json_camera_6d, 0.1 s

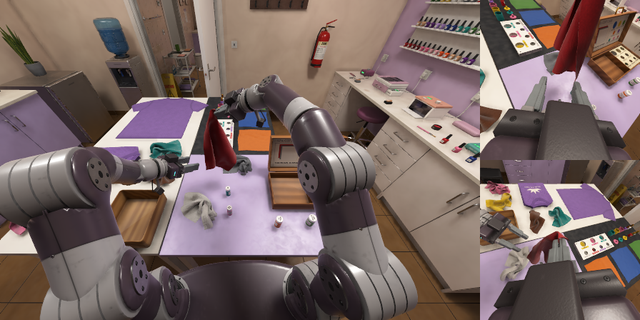R -76 -171 585, -73 6 68, 27 -89 37, 2. L -203 14 664, 56 -11 82, 76 45 -46, 51. Base. Camera 1536, 0 -71 -71
{"right": {"position": [-0.076, -0.171, 0.585], "rotation": [-0.630, -0.454, -0.630, 0.271, -0.889, 0.370], "gripper": 0.002}, "left": {"position": [-0.203, 0.014, 0.664], "rotation": [0.322, -0.884, -0.338, 0.764, 0.453, -0.459], "gripper": 0.051}, "base": [0.000, 0.000, 0.000]}

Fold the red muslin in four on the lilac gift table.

{"right": {"position": [-0.076, -0.171, 0.585], "rotation": [-0.630, -0.453, -0.631, 0.270, -0.889, 0.369], "gripper": 0.003}, "left": {"position": [-0.202, 0.014, 0.664], "rotation": [0.322, -0.884, -0.338, 0.764, 0.453, -0.459], "gripper": 0.051}, "base": [0.000, 0.000, 0.000]}
